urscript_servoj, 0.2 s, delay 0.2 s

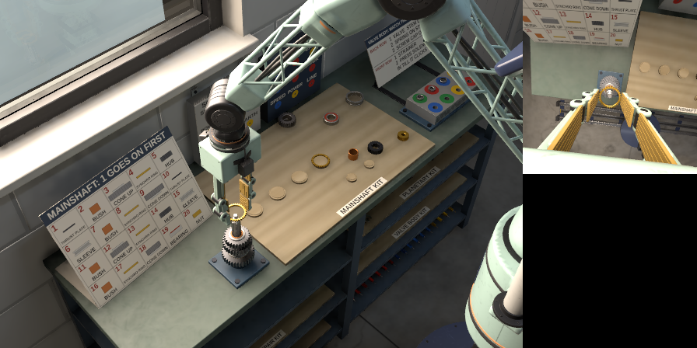R joints -39 35 105 0 40 39, 609 468 239, 0 0 -100, 0 -100 0, 56. Torso joints 153. Camera -238 1136 1531, 50 -45 -74, -68 -73 -2
servoj([-0.6816, 0.6079, 1.8360, -0.0069, 0.6982, 0.6870])
rq_move(173)
set_torso([0.153])

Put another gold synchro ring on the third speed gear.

servoj([-0.6817, 0.6228, 1.8405, -0.0055, 0.6783, 0.6862])
rq_move(187)
